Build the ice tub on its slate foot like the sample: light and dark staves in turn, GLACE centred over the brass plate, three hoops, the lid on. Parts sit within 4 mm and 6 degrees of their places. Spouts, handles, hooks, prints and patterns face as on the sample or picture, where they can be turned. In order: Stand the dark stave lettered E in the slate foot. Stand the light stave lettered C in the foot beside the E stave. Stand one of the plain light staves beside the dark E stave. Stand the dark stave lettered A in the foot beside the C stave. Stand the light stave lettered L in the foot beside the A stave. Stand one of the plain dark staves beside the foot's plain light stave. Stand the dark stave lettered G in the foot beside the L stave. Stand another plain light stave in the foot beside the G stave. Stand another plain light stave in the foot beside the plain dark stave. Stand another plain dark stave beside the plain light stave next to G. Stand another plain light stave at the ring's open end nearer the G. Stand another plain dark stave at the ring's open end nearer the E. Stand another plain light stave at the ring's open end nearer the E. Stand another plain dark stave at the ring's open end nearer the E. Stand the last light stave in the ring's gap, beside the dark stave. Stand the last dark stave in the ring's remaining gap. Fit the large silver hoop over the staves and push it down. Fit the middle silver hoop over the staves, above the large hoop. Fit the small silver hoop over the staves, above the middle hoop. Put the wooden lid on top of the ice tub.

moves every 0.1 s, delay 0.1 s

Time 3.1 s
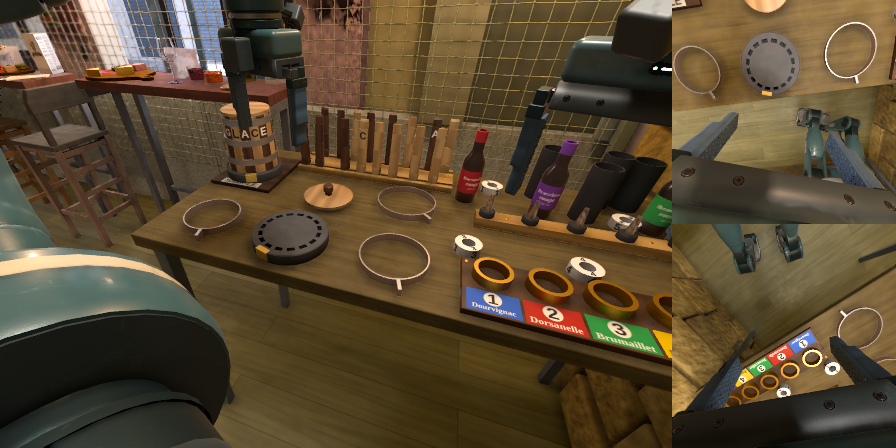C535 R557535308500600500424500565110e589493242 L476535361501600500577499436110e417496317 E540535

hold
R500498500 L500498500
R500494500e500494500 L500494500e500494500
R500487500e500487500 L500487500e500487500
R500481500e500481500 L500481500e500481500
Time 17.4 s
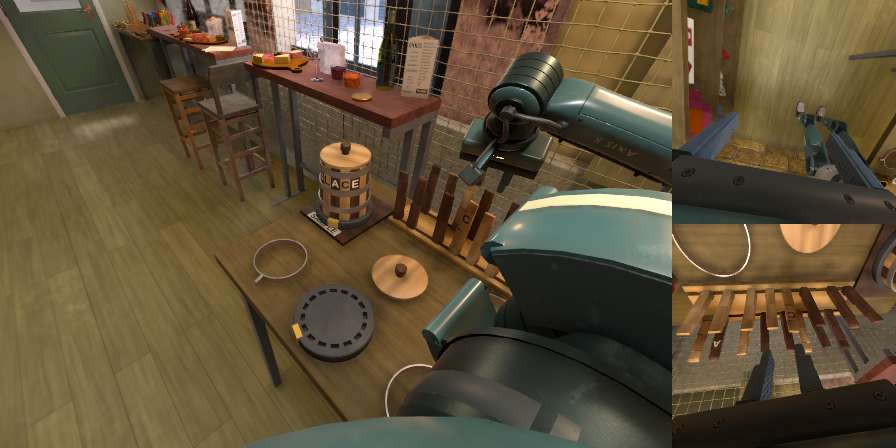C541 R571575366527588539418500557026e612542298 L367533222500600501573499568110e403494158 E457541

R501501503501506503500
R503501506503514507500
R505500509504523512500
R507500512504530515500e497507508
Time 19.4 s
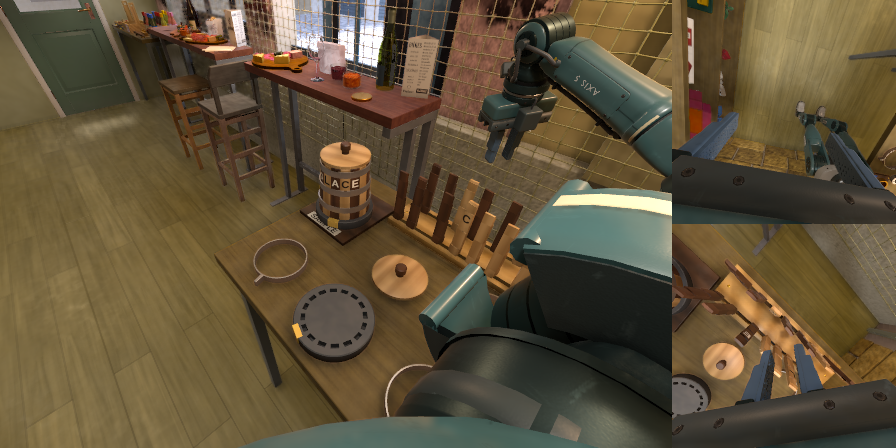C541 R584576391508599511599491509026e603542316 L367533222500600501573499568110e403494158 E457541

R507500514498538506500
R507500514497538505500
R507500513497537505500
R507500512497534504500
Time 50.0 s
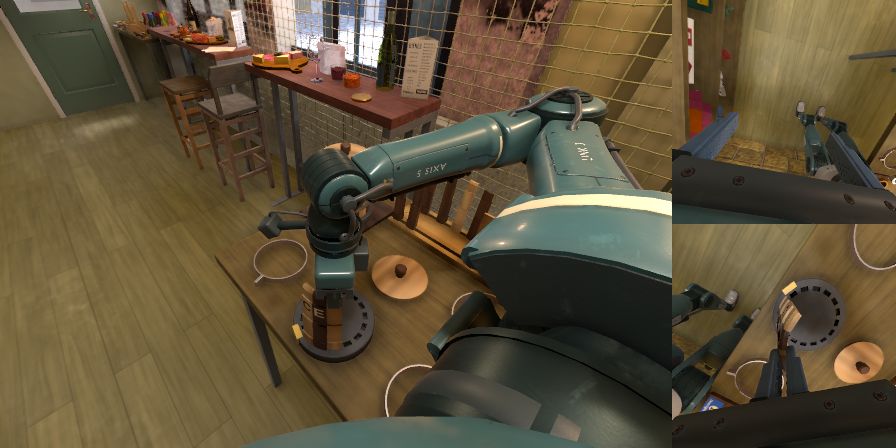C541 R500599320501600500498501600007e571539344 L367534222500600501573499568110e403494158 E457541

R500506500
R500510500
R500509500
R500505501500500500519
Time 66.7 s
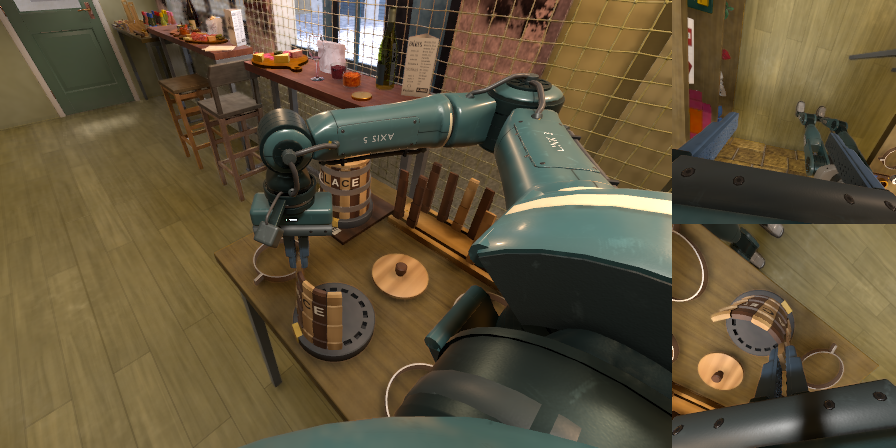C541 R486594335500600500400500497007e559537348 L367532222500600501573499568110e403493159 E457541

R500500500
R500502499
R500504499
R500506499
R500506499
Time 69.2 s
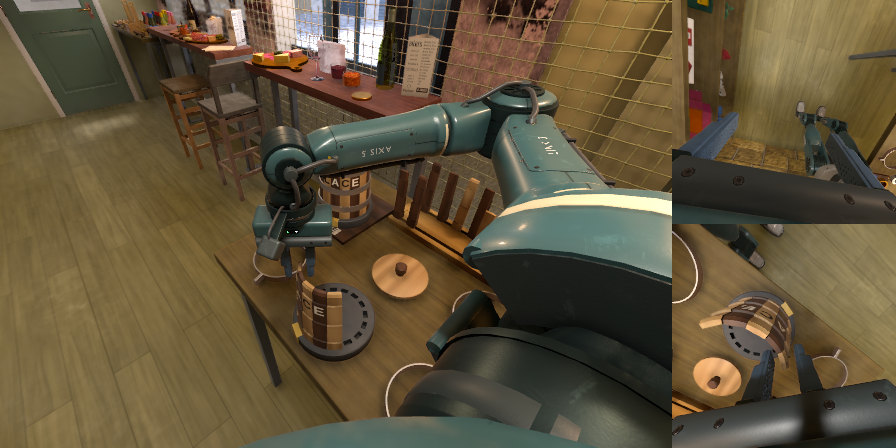C541 R486600334501600500400501498026e559539349 L367532222500600501573499568110e403493159 E457541

R503476502500501500500
R514469513500509500500
R526469526500519500500
R534479535500529500500
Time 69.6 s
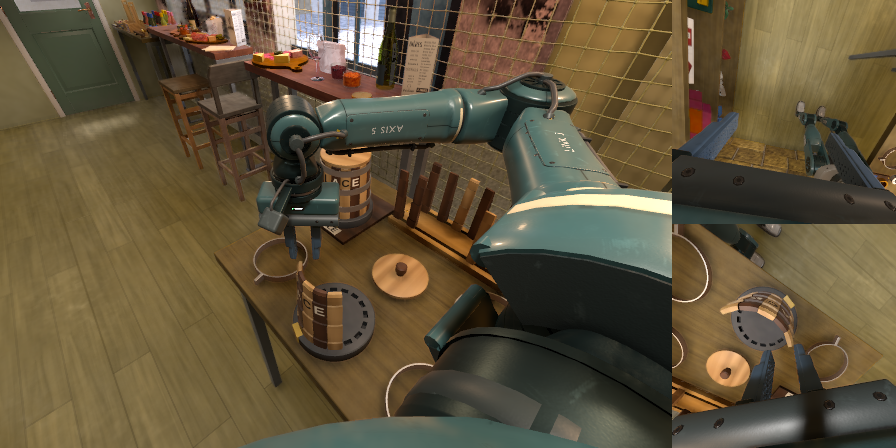C541 R490589338501600500400501507026e562536348 L367532222500600501573499568110e403493159 E457541

R537490539500536500500
R536497538500538500500
R534500536500539500500
R533501534500539499500
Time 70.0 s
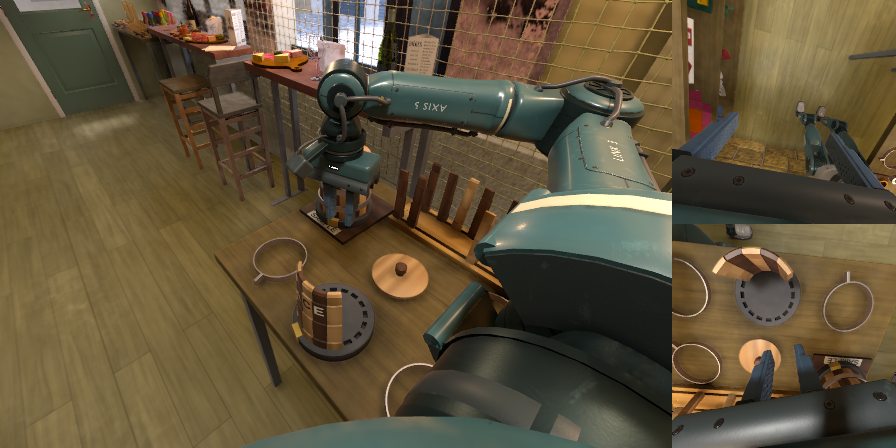C541 R505585354500600499417500556026e576536341 L367532222500600501573499568110e403493159 E457541

R532501533500539499500
R530501532500538500500
R529501531501538500500
R530501531501539500500
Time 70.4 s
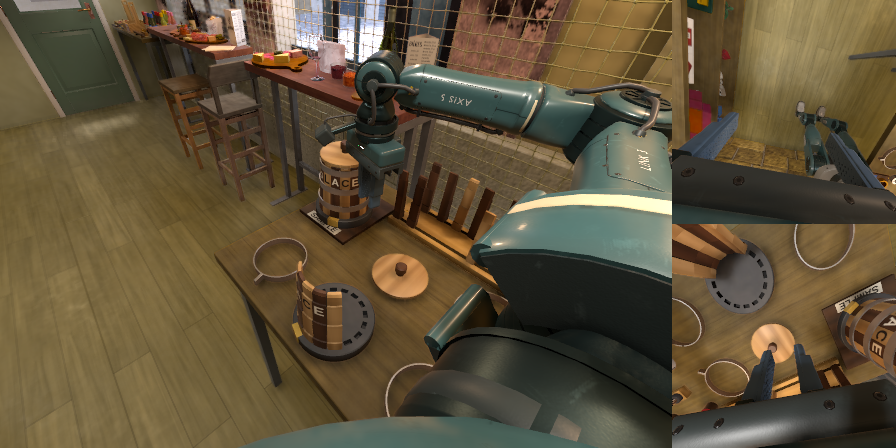C541 R518585368500600499461501592026e584537336 L367532222500600501573499568110e403493159 E457541

R530501531500538500500
R531501532500538500500
R532501534500539499500
R534501536501539499500e500497500
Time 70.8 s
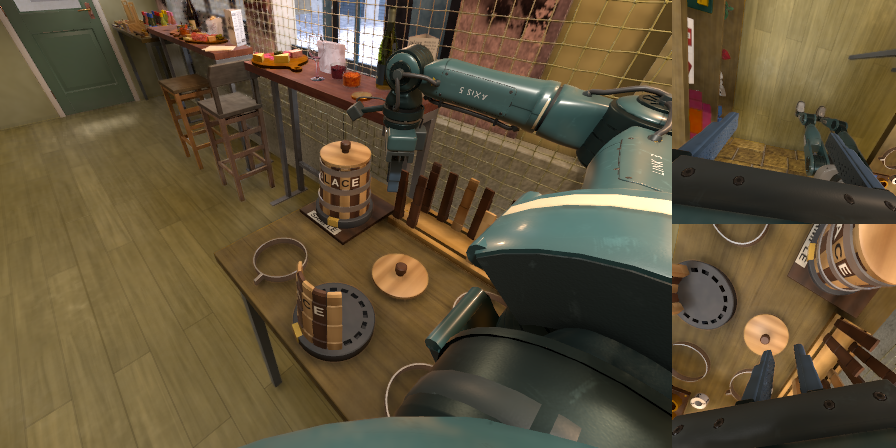C541 R531586382500600499518501598026e587537334 L367532222500600501573499568110e403493159 E457541

R535503537501538500500e498497501
R538508539501537500500e495499504
R537515539500533500500e491501507
R529523531500522500500e490502507
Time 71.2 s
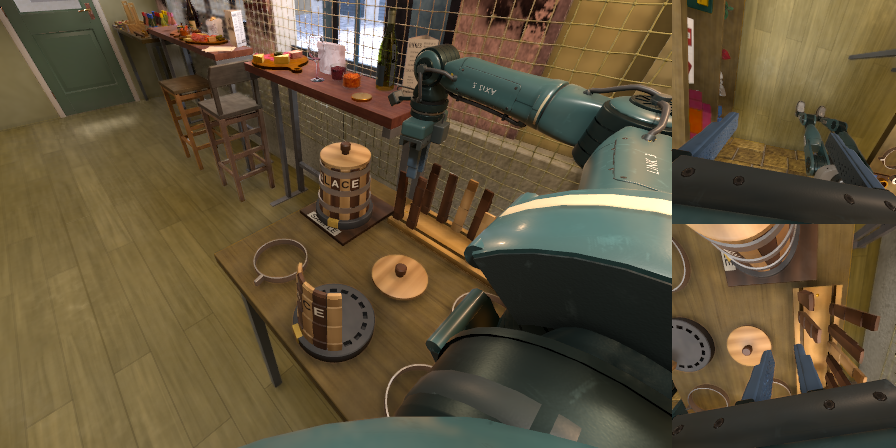C541 R547589398500600499568500573026e587538335 L367533222500600501573499568110e403494159 E457541

R518529519e493504506
R507528509501501499500e496504503
R502523503e499503502
R500512501e499502500
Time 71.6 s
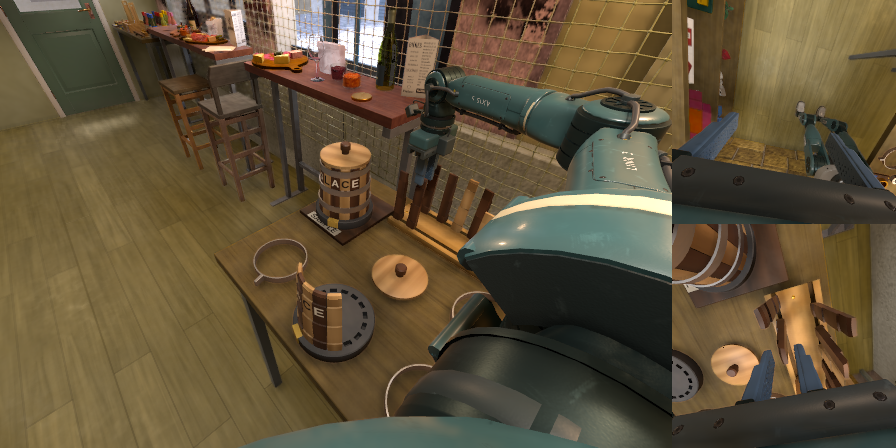C541 R554600405501600499577500563026e583539337 L367533222500600501573499568110e403494158 E457541

R499504500
hold
hold
R500500500500500500474
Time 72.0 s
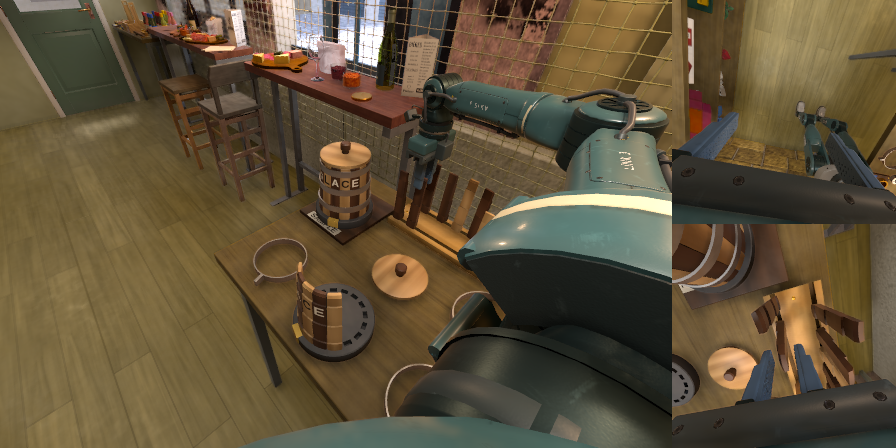C541 R554602405501600499577499564026e583539337 L367533222500600501573499568110e403494159 E457541

hold
hold
hold
hold
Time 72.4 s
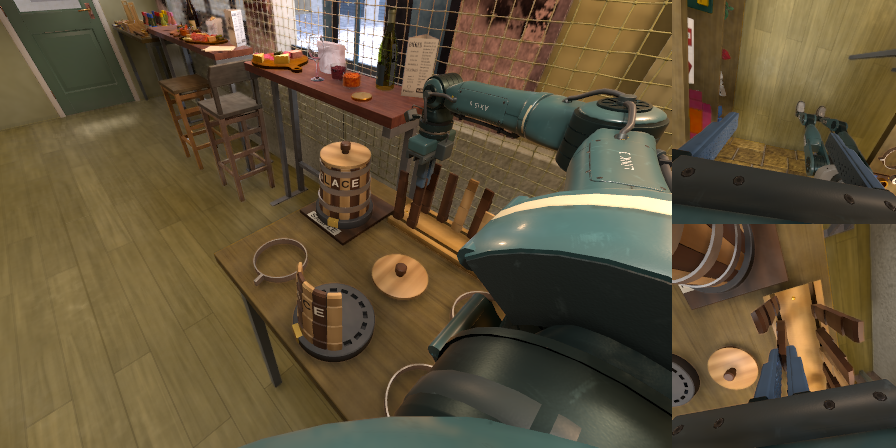C541 R554602405501600499577499564008e583539337 L367533222500600501573499568110e403494159 E457541

hold
R500498500
R500490500
R499480498
R494470490500498501500
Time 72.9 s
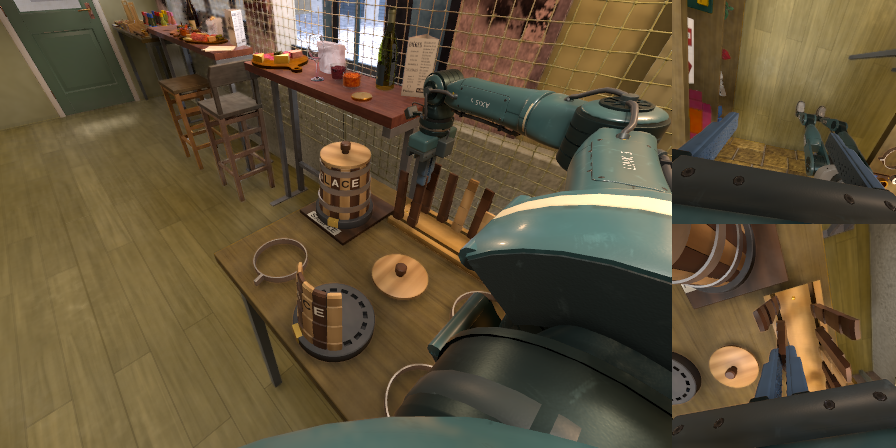C541 R554599405501600499577500564007e583539337 L367533222500600501573499568110e403494158 E457541

R489466480500495500500
R480475466500487500500
R472489453500480500500
R469499448499475500500
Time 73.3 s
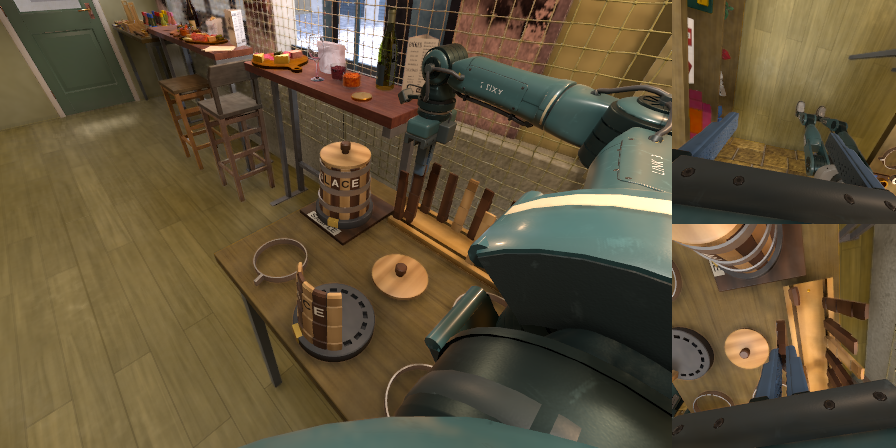C541 R547588394501600500568499574007e588538334 L367533222500600501573499568110e403494159 E457541

R468502447499471500500
R468503447499469500500
R467502447499468500500
R467502446499467500500
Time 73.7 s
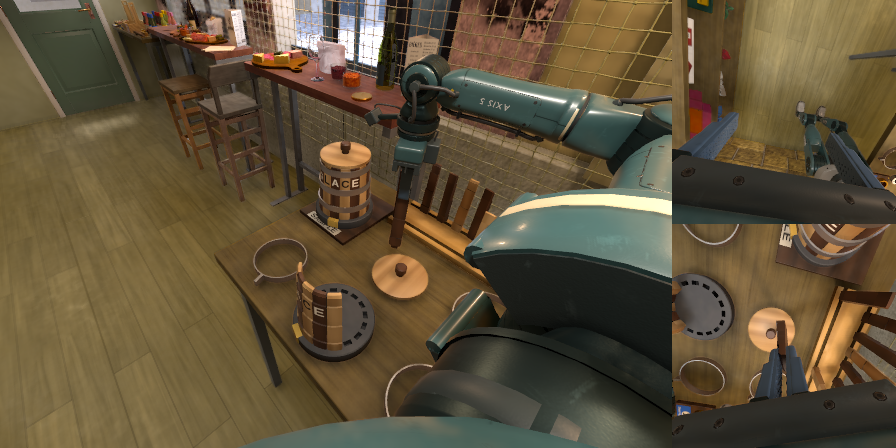C541 R534588372501600500531499595007e594538328 L367533222500600501573499568110e403494159 E457541

R467503447499467500500
R467503447499469500500
R467503446499471500500
R469506446499474500500
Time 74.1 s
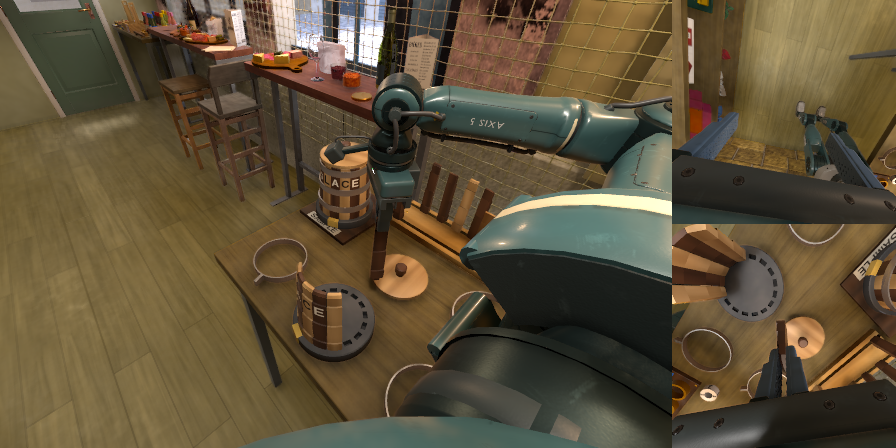C541 R520589349501600501485500599007e592538330 L367533222500600501573499568110e403494159 E457541

R471508446499478500500e478497518 Le500500500
R477510453499487500500
R483509464499495500500
R488510473
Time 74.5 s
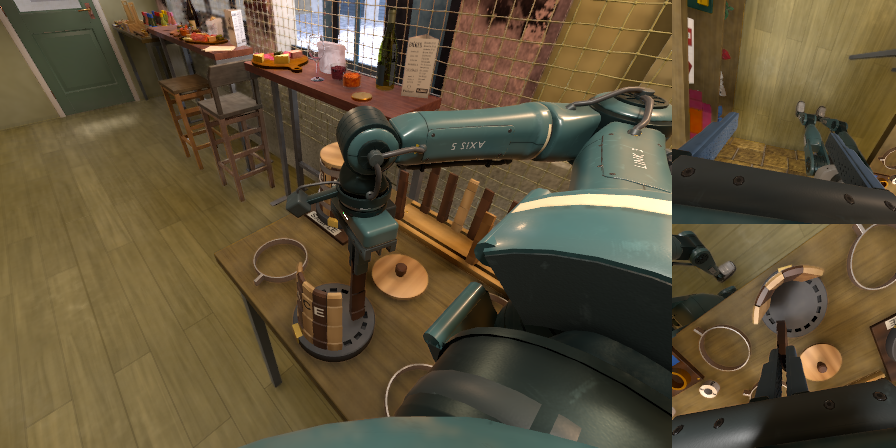C541 R509592328501600500460500592007e584537337 L367533222500600501573499568110e403494159 E457541

R492507481499500501500
R496504490
R499501497
hold
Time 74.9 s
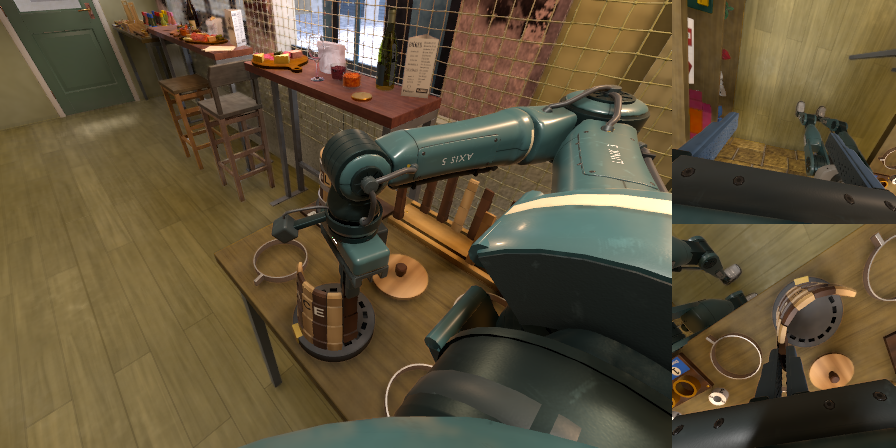C541 R506595321501600499459501591007e578538340 L367533222500600501573499568110e403494159 E457541

R500500500
hold
R499503500
R499505500
R499506500
R500506500
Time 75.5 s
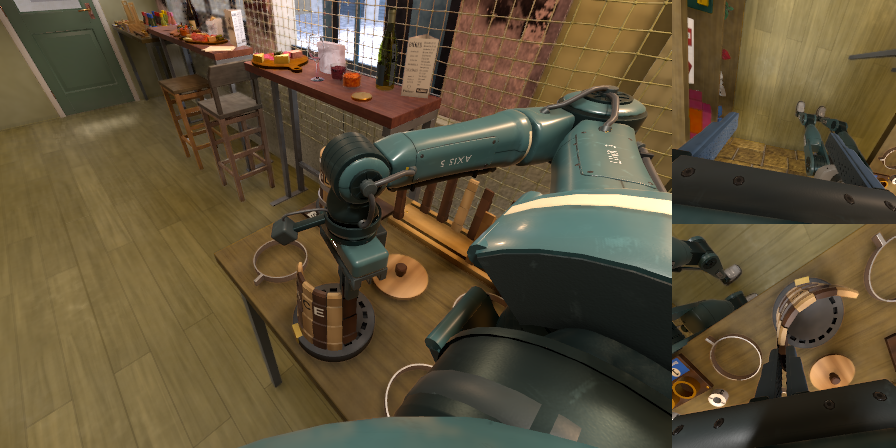C541 R506596321501600499459501591007e578538340 L367533222500600501573499568110e403494159 E457541

R500507500
R500507500
hold
hold
